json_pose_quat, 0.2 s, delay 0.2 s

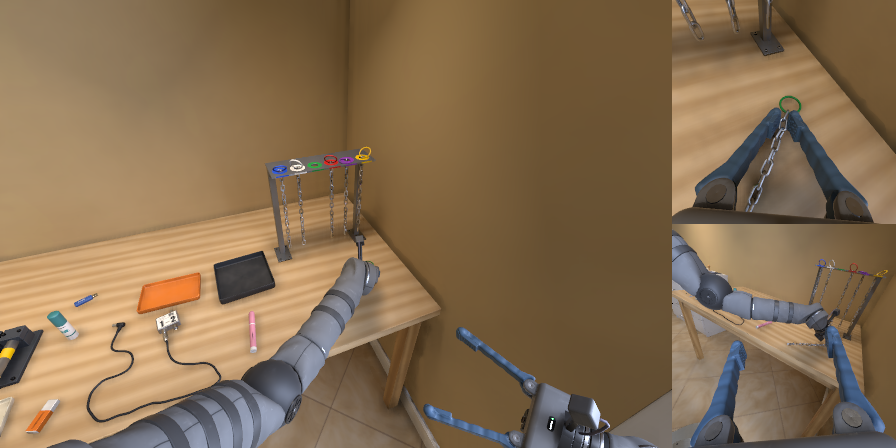R 380 -121 219, 45 88 -12, 86 -39 33, 124. L 796 59 19, 77 -1 -64, -2 -100 0, 11. Camera 105 17 702, 79 16 -59, 20 -98 0
{"right": {"position": [0.380, -0.121, 0.219], "rotation": [0.247, -0.565, -0.493, -0.614], "gripper": 0.124}, "left": {"position": [0.796, 0.059, 0.019], "rotation": [0.004, 0.905, -0.009, 0.424], "gripper": 0.011}}

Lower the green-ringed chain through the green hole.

{"right": {"position": [0.381, -0.121, 0.219]}, "left": {"position": [0.791, 0.061, 0.039], "rotation": [0.003, 0.906, -0.009, 0.423], "gripper": 0.000}}
